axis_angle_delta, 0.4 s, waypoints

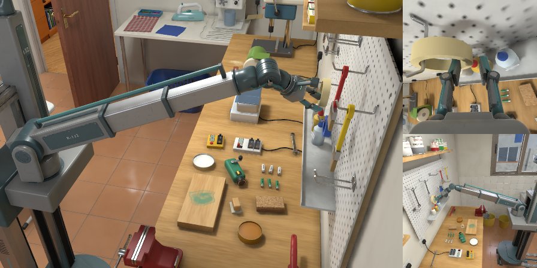R 1017 214 487, 74 35 -57, -6 -82 -57, 32. Base. Camera 897 -977 1199, -18 78 -60, 97 22 0

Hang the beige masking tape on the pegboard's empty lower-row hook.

position: 1.2 0.2 -0.2; rotation: 0.57 -0.42 -0.70 0.1
base: 0.0 0.0 0.0
